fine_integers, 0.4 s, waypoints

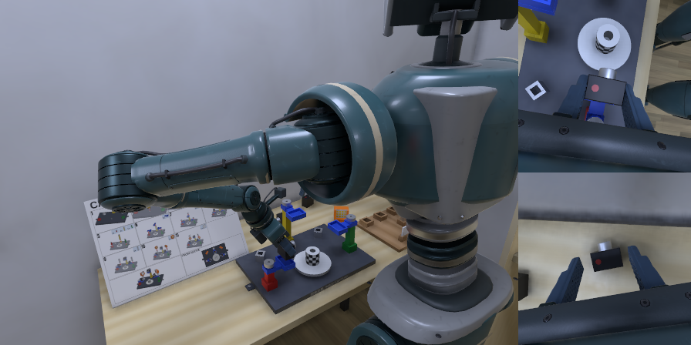R 623 -177 70, 36 10 -93, 27 -96 0, 60. L 299 143 131, -2 -52 -86, -100 3 1, 43. Base. Camera -294 522 662, 81 -43 -40, -49 -87 -6
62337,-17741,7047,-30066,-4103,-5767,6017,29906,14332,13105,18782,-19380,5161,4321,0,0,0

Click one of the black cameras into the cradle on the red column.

62272,-17780,7074,-30073,-4065,-5777,6017,29825,14355,12482,18759,-19408,5195,3386,-2,-14,0
